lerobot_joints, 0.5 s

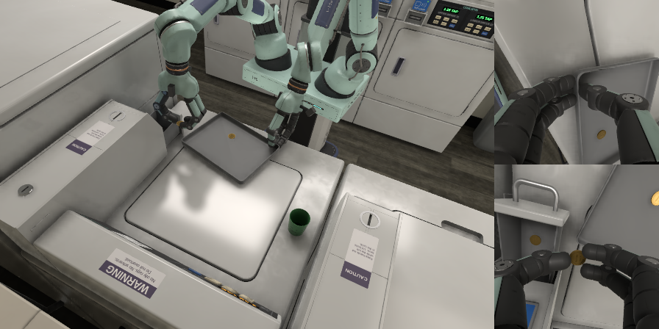R joints -21 60 -11 36 -43 103 -125, 771 -71 90, 9 1 -100, -33 95 -2, 13, tips 0 -19 158, 15 16 159, -15 16 160. L joints -64 34 -65 121 20 25 152, 591 169 25, 42 -3 -91, 90 -6 42, 1, tips 0 13 176, 15 -10 178, -15 -10 178. Torso joints 435. Camera 1260 484 737, -56 -35 -75, -58 81 6
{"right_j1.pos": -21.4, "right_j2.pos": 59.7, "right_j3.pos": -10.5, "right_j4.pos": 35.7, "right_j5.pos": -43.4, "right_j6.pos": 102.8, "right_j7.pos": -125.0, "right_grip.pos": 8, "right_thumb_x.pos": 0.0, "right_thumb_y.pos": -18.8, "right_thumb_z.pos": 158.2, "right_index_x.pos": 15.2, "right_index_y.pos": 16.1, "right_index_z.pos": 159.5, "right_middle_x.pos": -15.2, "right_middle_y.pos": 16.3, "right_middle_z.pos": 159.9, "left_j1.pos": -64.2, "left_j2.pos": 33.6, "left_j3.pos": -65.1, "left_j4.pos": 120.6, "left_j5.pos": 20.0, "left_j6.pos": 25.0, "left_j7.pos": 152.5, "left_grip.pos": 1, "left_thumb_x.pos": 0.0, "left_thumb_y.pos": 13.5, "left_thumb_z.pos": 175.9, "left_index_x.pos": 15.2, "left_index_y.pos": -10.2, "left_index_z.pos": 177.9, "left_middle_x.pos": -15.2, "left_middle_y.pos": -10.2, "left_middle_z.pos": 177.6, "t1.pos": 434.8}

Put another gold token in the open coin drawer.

{"right_j1.pos": -15.5, "right_j2.pos": 60.3, "right_j3.pos": -9.5, "right_j4.pos": 32.9, "right_j5.pos": -43.4, "right_j6.pos": 101.1, "right_j7.pos": -134.8, "right_grip.pos": 0, "right_thumb_x.pos": 0.0, "right_thumb_y.pos": -16.6, "right_thumb_z.pos": 156.9, "right_index_x.pos": 15.2, "right_index_y.pos": 14.1, "right_index_z.pos": 158.5, "right_middle_x.pos": -15.2, "right_middle_y.pos": 13.6, "right_middle_z.pos": 158.9, "left_j1.pos": -64.2, "left_j2.pos": 33.5, "left_j3.pos": -65.0, "left_j4.pos": 120.7, "left_j5.pos": 20.1, "left_j6.pos": 24.8, "left_j7.pos": 152.5, "left_grip.pos": 0, "left_thumb_x.pos": 0.0, "left_thumb_y.pos": 5.3, "left_thumb_z.pos": 172.8, "left_index_x.pos": 15.2, "left_index_y.pos": -3.5, "left_index_z.pos": 174.7, "left_middle_x.pos": -15.2, "left_middle_y.pos": -4.0, "left_middle_z.pos": 175.1, "t1.pos": 434.9}
